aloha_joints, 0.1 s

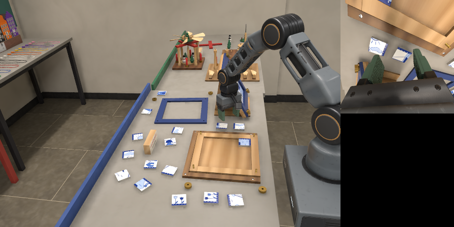R joints 49 42 96 0 42 7, 379 -367 94, -1 0 -100, 83 56 0, 62. Torso joints 577. Base. Camera 346 783 775, 22 -84 -50, -98 -20 -9
[0.853, 0.734, 1.680, -0.006, 0.732, 0.124, 0.66, 0.577, 0.000, 0.000, 0.000]

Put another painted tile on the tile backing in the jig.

[0.857, 0.845, 1.503, -0.007, 0.792, 0.513, 0.66, 0.577, 0.000, 0.000, 0.000]
